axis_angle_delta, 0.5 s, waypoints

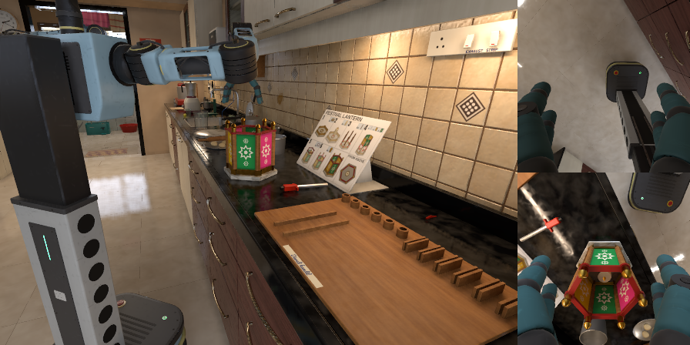R 356 -411 335, 0 0 -100, -17 99 0, 112, tips 19 -66 131, 19 66 131, -19 66 131, -19 -66 131. L 378 250 360, 0 0 -100, 0 -100 0, 112, tips 19 66 131, 19 -66 131, -19 -66 131, -19 66 131. Base. Camera -631 -812 415, 90 30 -32, 32 -95 1

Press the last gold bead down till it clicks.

done
